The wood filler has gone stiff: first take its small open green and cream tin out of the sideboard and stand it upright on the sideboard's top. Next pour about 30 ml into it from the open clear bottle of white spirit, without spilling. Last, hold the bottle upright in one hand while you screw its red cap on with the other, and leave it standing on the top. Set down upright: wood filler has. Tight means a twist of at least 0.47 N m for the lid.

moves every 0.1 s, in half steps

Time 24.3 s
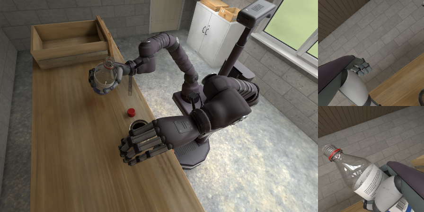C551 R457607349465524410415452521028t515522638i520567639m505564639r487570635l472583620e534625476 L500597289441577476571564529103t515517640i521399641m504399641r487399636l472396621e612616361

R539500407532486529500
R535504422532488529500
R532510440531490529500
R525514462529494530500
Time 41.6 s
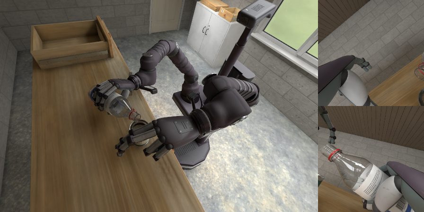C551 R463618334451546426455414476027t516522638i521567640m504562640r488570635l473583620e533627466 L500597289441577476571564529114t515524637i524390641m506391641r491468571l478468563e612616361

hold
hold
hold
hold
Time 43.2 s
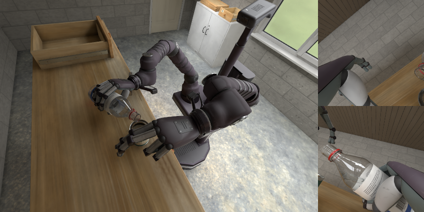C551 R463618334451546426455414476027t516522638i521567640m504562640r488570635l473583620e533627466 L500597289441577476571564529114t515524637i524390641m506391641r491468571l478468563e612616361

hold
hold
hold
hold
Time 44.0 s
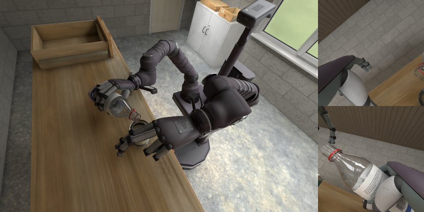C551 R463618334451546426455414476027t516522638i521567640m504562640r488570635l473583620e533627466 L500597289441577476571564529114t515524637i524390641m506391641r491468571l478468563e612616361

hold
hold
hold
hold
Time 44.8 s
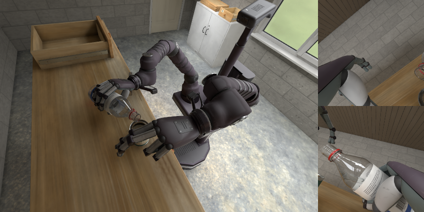C551 R463618334451546426455414476027t516522638i521567640m504562640r488570635l473583620e533627466 L500597289441577476571564529114t515524637i524390641m506391641r491468571l478468563e612616361

hold
hold
hold
hold
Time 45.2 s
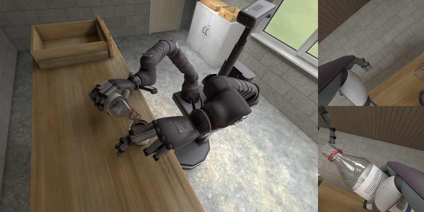C551 R463618334451546426455414476027t516522638i521567640m504562640r488570635l473583620e533627466 L500597289441577476571564529114t515524637i524390641m506391641r491468571l478468563e612616361

hold
hold
hold
hold
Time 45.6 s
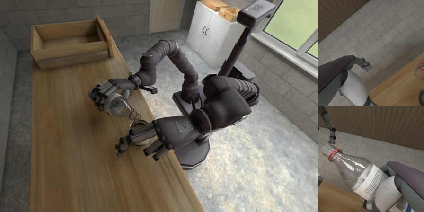C551 R463618334451546426455414476027t516522638i521567640m504562640r488570635l473583620e533627466 L500597289441577476571564529114t515524637i524390641m506391641r491468571l478468563e612616361

hold
hold
hold
hold
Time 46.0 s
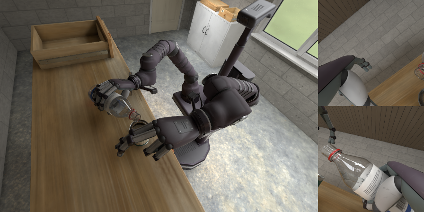C551 R463618334451546426455414476027t516522638i521567640m504562640r488570635l473583620e533627466 L500597289441577476571564529114t515524637i524390641m506391641r491468571l478468563e612616361

hold
hold
hold
hold
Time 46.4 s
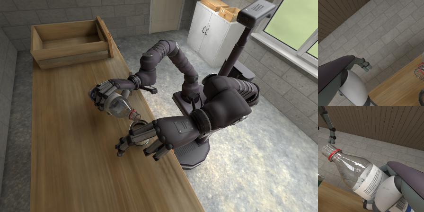C551 R463618334451546426455414476027t516522638i521567640m504562640r488570635l473583620e533627466 L500597289441577476571564529114t515524637i524390641m506391641r491468571l478468563e612616361

hold
hold
hold
hold
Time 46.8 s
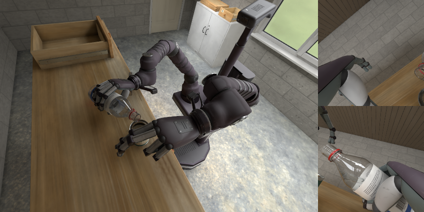C551 R463618334451546426455414476027t516522638i521567640m504562640r488570635l473583620e533627466 L500597289441577476571564529114t515524637i524390641m506391641r491468571l478468563e612616361

hold
hold
hold
hold
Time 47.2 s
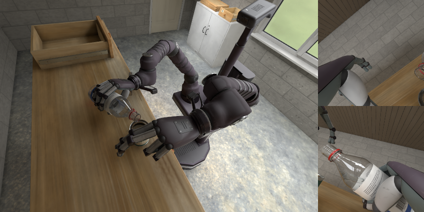C551 R463618334451546426455414476027t516522638i521567640m504562640r488570635l473583620e533627466 L500597289441577476571564529114t515524637i524390641m506391641r491468571l478468563e612616361

R501492504496500493500 Lt500489503i500507500m500507500
R502484506490500484500 Lt500482502i500512499m500511499
R500476506481500474500 Lt500484501i500511499m500511499
R500470508475500469500 Lt499490500i500512500m500512500
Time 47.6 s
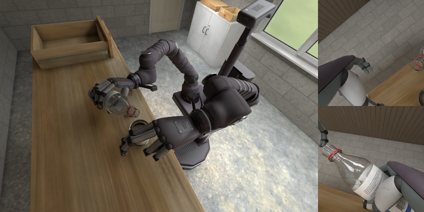C551 R463615334455545423446417483027t516522638i521567640m504562640r488570635l473583620e533628466 L500597289441577476571564529088t515506640i524403640m506403640r491468571l478468563e612616361

R500470508472500466500 Lt499490500i500513500m500512500
R504468507472500466500 Lt500495500i500513500m500512500
R517472508474498464500 Lt500495500i500510500m500511500
R532474512474496465500 Lt500496500i500505500m500505500
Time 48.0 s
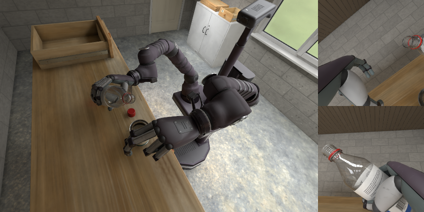C551 R465610334465540415430429495027t516522637i521567640m504562640r488570635l473583620e532628465 L499597289441577476571564529065t515499640i524419640m506419640r491468571l478468563e612616361

R558480516476490465500 Lt500499500i500500501m501500500
R580486520480486464500e509484543 Lt501495500i500502500m500501500r500500498l500500499
R599490521482482463500e514482552 Lt500499500i500502500m500502500r500500499l500501500
R608494525484482463500 Lt500496500i500504499m500504499l500500499
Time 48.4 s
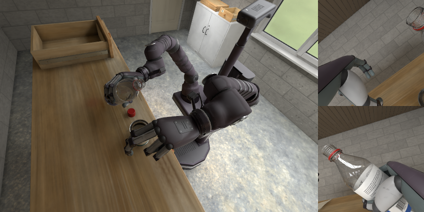C551 R479608336480534408416445498027t516523637i521567640m504562640r487570635l473583620e535625472 L500597289441577476571564529060t515495640i524421641m506420640r491468569l478469563e612616361

R616496523484480463500 Lt500501500i500501500m500501500r500500501l500500501
R618496522484480463500 Li500499500
R620498522484478463500
R618498522484478463500
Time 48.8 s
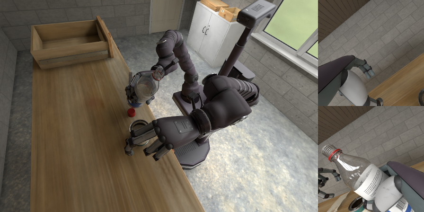C551 R500607339499526404407465492027t515523637i521567640m504562640r487570635l473583620e540621482 L500597289441577476571564529060t515496640i524421640m506421640r491468570l478468563e612616361

R618500522484478463500 Ll500500499
R620500522484478465500 L502498506499500498500
R617502521484480465500 L498502523498502492500
R613508520485480467500 L492506548497506482500
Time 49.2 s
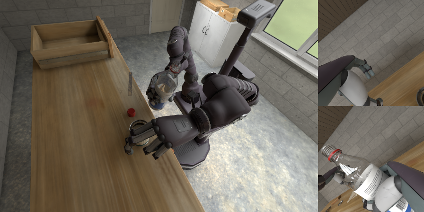C551 R521607343515514402403485483027t515523637i521567640m504562640r487570635l473583620e548617490 L499597291442578476573563528060t515496640i524421640m506421640r491468570l478468562e611616361

R602522518486480471500 L485514576494510470500
R587540516489482474500 L480518594494514462500
R570562514492484479500 L476522606493516458500
R554582510494486485500e520494511 L477522608493514458500
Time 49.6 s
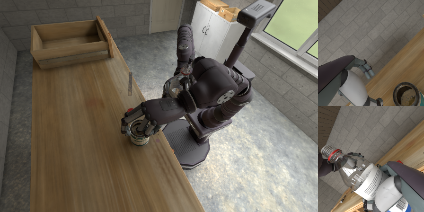C551 R536614345527504404404498473027t515523637i521567640m504562640r487570635l473583620e556614494 L496601306458588477587546520060t515496640i524420640m506421640r491468570l478468562e606616364

R539604508498488492500e493504504 L476524606496510460500
R529618507499490496500 L477528601500506463500
R520624505499490498500 L475532594506498467500
R518626506500490500500 L474534588512490474500
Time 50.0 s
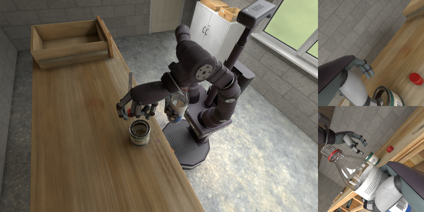C551 R540635346533503406406500467027t515523637i521567640m504562640r487570635l473583620e552616495 L493607323478595478595526518060t515496640i524420640m506421640r491468570l478468562e595618370

R518624506500492500500 L474536581515482479500
R520626505500492500500 L474538575519474485500
R520626505500492500500t504524494i499481495m500494497r500496499l500497500 L475542569522468488500
R519628503500490500500 L475542562524466489500
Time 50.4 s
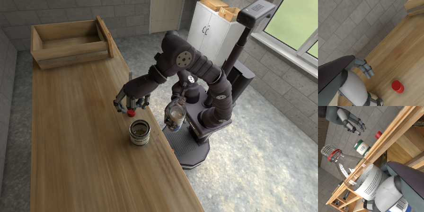C551 R543657347538502407407500462026t515523637i521567639m504562639r487569635l472583620e536624491 L488614336489599487593515535060t515496640i524420640m506421640r491468570l478468562e587620376

R520628505 L479538553523468492500
R520630505e407588454 L483530544519472493500
R520630507e416590450 L491518529
R522630506501502502500 L498508515506492498500
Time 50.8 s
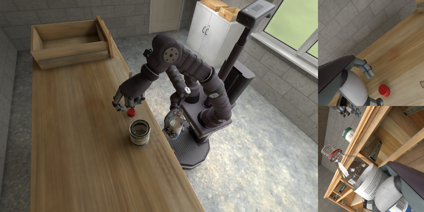C551 R546680347540502408408500460026t516523637i521567639m504562639r487569635l472583620e520639483 L485619343494600496587507549060t515496640i524420640m506421640r491468570l478468562e581623380

R523630508502506501500
R525630508502510501500
R525628510502512499500
R523626510500514500500
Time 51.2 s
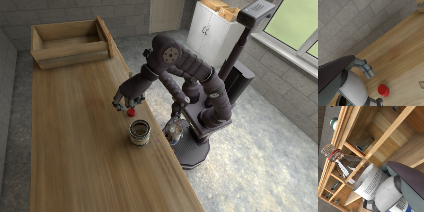C551 R550703348535502406406500465026t516523637i521567639m504562639r487569635l472583620e509655472 L485619343494600497587507550060t515496640i524420640m506421640r491468570l478468562e581623380

R522612511500514500500
R519590509500512500500
R512556507
hold
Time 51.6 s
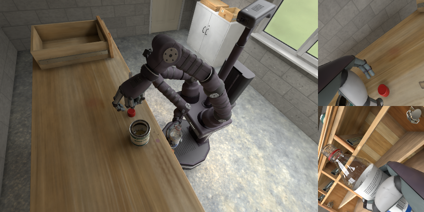C551 R552717350529502404404500471026t516523637i521567639m504562639r487569635l472583620e505670461 L485619343494600497587507549060t515496640i524420640m506421640r491468570l478468562e581623380

hold
R502498501502500501500
hold
hold
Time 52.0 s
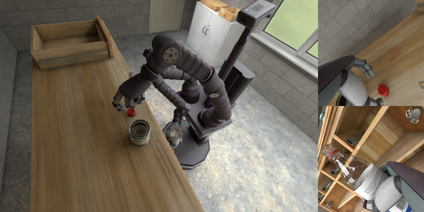C551 R552718350529502404404500471026t516523637i521567639m504562639r487569635l472583620e505670460 L485619343494600497587507549060t515496640i524420640m506421640r491468570l478468562e581623380

hold
hold
hold
R499496498
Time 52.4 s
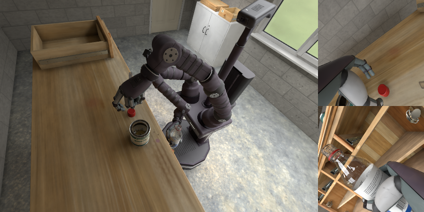C551 R552718350529502404404500471026t516523637i521567639m504562639r487569635l472583620e505670460 L485619343494600497587507549060t515496640i524420640m506421640r491468570l478468562e581623380

hold
hold
Rt502524494m500495498
hold
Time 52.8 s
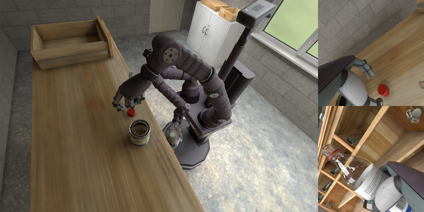C551 R552718349529502404404500471026t515523637i521567639m504562639r487569635l472583620e505670460 L485619343494600497587507549060t515496640i524420640m506421640r491468570l478468562e581623380

hold
L501516502t500495500i500505500m500505500
L499532502
L501542502i500505500m500504500
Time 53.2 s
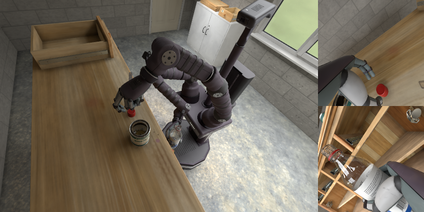C551 R552718349529502404404500471026t515523637i521567639m504562639r487569635l472583620e505670460 L485622343494600497587507549052t515492640i524425640m506425640r491468570l478468562e584621379

L502540501t500498500m500502500
L501536502
L501532502i500501500m500502500r500500499
L501528504t500499500i500500501m500500501r500499500
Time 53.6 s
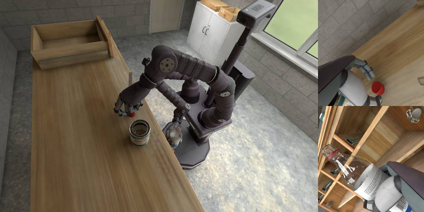C551 R552718349529502404404500471026t515523637i521567639m504562639r487569635l472583620e505670460 L485629343494600497587507550048t515490640i523427640m506427640r491468570l478468562e591618378

L503524503t500497500i500502500m500502500r500500499
L505516503t499500500i500499500m500499500r500500501
L504508501t500501500i500499500
Lt500501500i500499500
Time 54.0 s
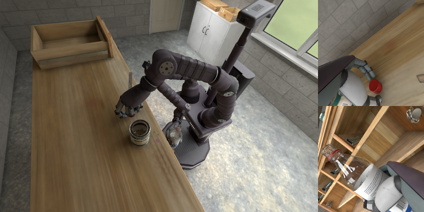C551 R552718349529502404404500471026t515523637i521567639m504562639r487569635l472583620e505670460 L485632343494600497587507549048t515489640i524426641m506427641r491468571l478468562e594617377

hold
hold
Lt500495500i500505500m500505500
hold
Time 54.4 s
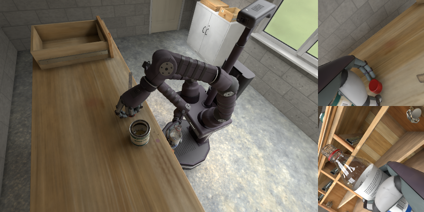C551 R552718349529502404404500471026t515523637i521567639m504562639r487569635l472583620e505670460 L485632343494600497587507549043t515487640i524429641m506429641r491468571l478468562e594616377

Li500505500m500505500
Lt500496500i500505500m500505500
Li500505500m500505500
Lt500496500i500505500m500505500
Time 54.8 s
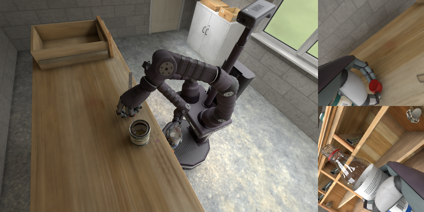C551 R552718349529502404404500471026t515523637i521567639m504562639r487569635l472583620e505670460 L485632343494600497587507549032t515483640i524436641m506436641r491468571l478468562e594616377

Lt500496500i500505500m500505500
Lt500500499i500501500m500505500
Lt500499500i500502500m500501500
Lt500493499i500503499m500502499r500500499
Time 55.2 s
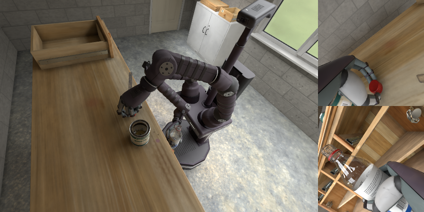C551 R552718349529502404404500471026t515523637i521567639m504562639r487569635l472583620e505670460 L485632343494600497587507549030t515483640i524438641m506439641r491468571l478468562e594616377

Lt501487498i499506498m500503498r500500496l500499497
Lt501484497i499507497m500506497
L502496501t501486497r500500496l500499497
L501486502t501486498i499508498m500507498r500499496l500499497
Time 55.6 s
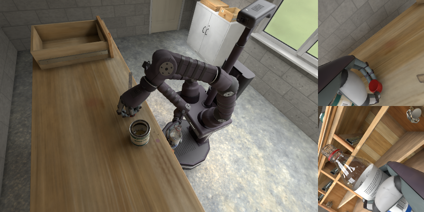C551 R552718349529502404404500471026t515523637i521567639m504562639r487569635l472583620e505670460 L485632343494600497587507549027t515481639i524438640m506439640r491468566l478467559e594617377

L503474503l500499497
L505460503r500499497l500499497
L514452505t501486497r500499497l500499497
L542460510502498499500
